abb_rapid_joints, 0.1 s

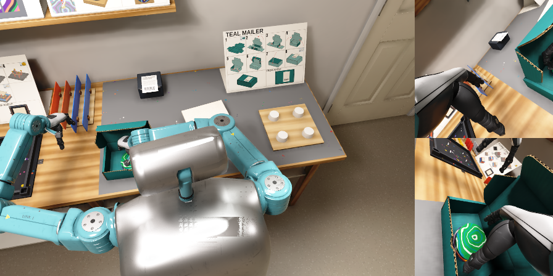R joints 90 -8 -89 83 48 -70 59, 474 187 878, 0 0 -100, 80 61 0, 96, tips 15 -12 123, 21 106 124, 4 106 126. L joints 93 74 -72 96 85 -64 7, 559 407 979, 0 0 -100, -96 27 0, 96, tips 15 12 123, 21 -104 125, 4 -106 125. Torso joints 232. Base. Camera -205 12 1887, 56 -12 -82, -22 -98 0
T_ROB_R: MoveAbsJ [90.0,-8.4,-89.4,82.9,47.5,-69.8,59.5], vmax, fine, tool0;
T_ROB_R: g_MoveTo 96.0;
T_ROB_R: Set_thumb [15.1,-11.9,123.1];
T_ROB_R: Set_index [21.3,106.1,124.1];
T_ROB_R: Set_middle [4.1,106.1,125.6];
T_ROB_L: MoveAbsJ [92.9,74.3,-71.7,96.4,84.9,-63.8,6.7], vmax, fine, tool0;
T_ROB_L: g_MoveTo 96.0;
T_ROB_L: Set_thumb [15.4,12.0,123.0];
T_ROB_L: Set_index [21.2,-104.1,124.8];
T_ROB_L: Set_middle [4.0,-105.9,125.3];
Set_torso [232.4];
Set_base [0.0,0.0,0.0];

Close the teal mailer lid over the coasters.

T_ROB_R: MoveAbsJ [93.3,-4.5,-87.3,93.7,49.7,-75.8,63.7], vmax, fine, tool0;
T_ROB_R: Set_thumb [15.2,-12.0,123.1];
T_ROB_R: Set_index [21.2,106.1,124.2];
T_ROB_R: Set_middle [4.2,105.6,125.5];
T_ROB_L: MoveAbsJ [92.8,74.2,-71.8,96.4,84.8,-63.7,6.8], vmax, fine, tool0;
T_ROB_L: Set_thumb [15.4,11.8,123.6];
T_ROB_L: Set_index [21.1,-105.4,124.4];
T_ROB_L: Set_middle [3.9,-106.1,125.3];
Set_torso [233.3];
Set_base [-0.1,0.2,0.0];
